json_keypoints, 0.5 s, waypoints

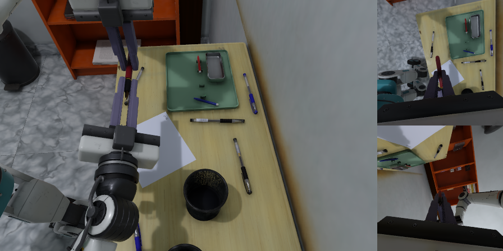R 349 316 193, -26 97 -1, -90 -24 37, 12. L 334 373 199, 0 -1 -100, 97 26 0, 12. Base. Camera 546 2 600, -12 52 -85, 97 22 0
{"right": {"points": [380.6, 200.1, 193.8, 363.9, 319.8, 187.0, 334.8, 312.1, 198.9]}, "left": {"points": [333.9, 373.5, 318.8, 349.8, 376.8, 198.8, 318.7, 368.5, 198.8]}, "base": [0.0, 0.0, 0.000]}

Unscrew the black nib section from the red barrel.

{"right": {"points": [381.1, 197.5, 193.4, 360.4, 316.2, 202.3, 340.0, 310.6, 183.6]}, "left": {"points": [334.3, 374.7, 317.9, 343.2, 377.7, 197.9, 323.9, 372.4, 198.0]}, "base": [-0.3, 0.0, 0.000]}
